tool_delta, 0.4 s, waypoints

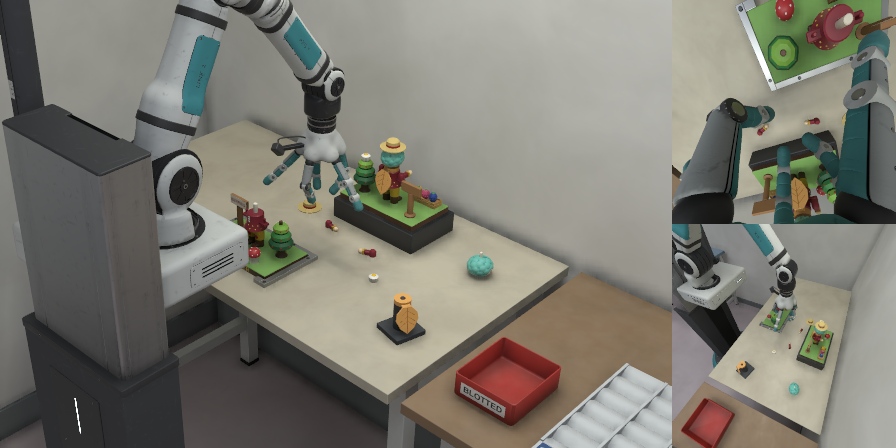R -20 1022 1849, -3 100 1, 47 1 88, 48, tips 0 -32 146, 108 -35 134, 19 26 147, -19 25 146, -112 -36 130. Base. Camera 1176, 1 51 86, 100 -2 0

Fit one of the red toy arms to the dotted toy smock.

R412540604500500477499t500500500i504499495m500499500r500500500l500500500 B500500500
